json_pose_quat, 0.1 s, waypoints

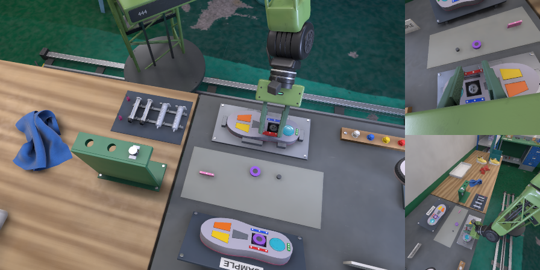R 882 50 58, 59 -50 -64, -64 -76 0, 39. Base. Camera 1100 -223 723, -41 15 -90, 45 89 -5
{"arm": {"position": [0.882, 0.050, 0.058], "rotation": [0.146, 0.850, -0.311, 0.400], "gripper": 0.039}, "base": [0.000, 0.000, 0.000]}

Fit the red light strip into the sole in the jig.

{"arm": {"position": [0.883, 0.060, 0.053], "rotation": [0.147, 0.847, -0.318, 0.399], "gripper": 0.029}}
